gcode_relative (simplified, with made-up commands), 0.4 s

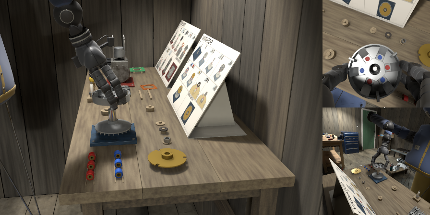R 583 -70 139, 34 21 -92, 53 -85 0, 105, tips 0 -68 176, 15 60 178, -15 60 178. Base. Camera 826 -1051 456, -8 94 -34, 100 9 0

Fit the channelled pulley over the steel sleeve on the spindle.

G91 G1 X-0.1 Y-0.5 Z-9.7 A0.2 B0.3 C0.2 S90.7
M100 (base) 0.0 -0.1 -0.1
